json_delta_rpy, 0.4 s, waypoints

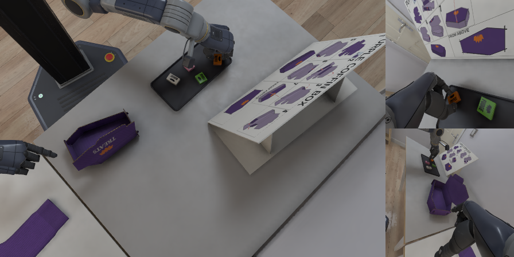R 414 -142 102, 5 8 -100, 51 85 9, 71, tips 15 -12 123, 15 105 124, 6 43 74, -10 40 66, -22 39 59. L 409 436 22, -6 4 -100, -54 -84 0, 9, tips 15 -29 124, 15 -64 125, 7 -44 66, -10 -40 59, -21 -39 53. Base. Camera 758 126 916, -22 14 -97, 54 84 0

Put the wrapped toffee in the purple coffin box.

{"right": {"position": {"x": -0.1, "y": -0.2, "z": 0.2}, "thumb": {"thumb_x": -0.1, "thumb_y": -0.2, "thumb_z": -0.1}, "index": {"index_x": 0.7, "index_y": 0.1, "index_z": 0.3}, "middle": {"middle_x": 0.0, "middle_y": 0.0, "middle_z": 0.1}, "ring": {"ring_x": -0.1, "ring_y": -0.7, "ring_z": -0.6}, "little": {"little_x": 0.2, "little_y": 0.0, "little_z": 0.0}}, "left": {"position": {"x": -0.7, "y": -21.8, "z": 39.0}, "rotation": {"roll": 0.0, "pitch": 0.0, "yaw": -9.2}, "grip": 0.00, "thumb": {"thumb_x": 0.9, "thumb_y": -10.0, "thumb_z": -2.5}, "index": {"index_x": 1.1, "index_y": 9.6, "index_z": -2.6}, "middle": {"middle_x": 0.0, "middle_y": -1.1, "middle_z": -3.4}, "ring": {"ring_x": 0.0, "ring_y": -1.6, "ring_z": -2.8}, "little": {"little_x": 0.2, "little_y": -0.8, "little_z": -1.3}}, "base": {"forward": 0.0, "left": -0.1, "turn_left": 0.0}}
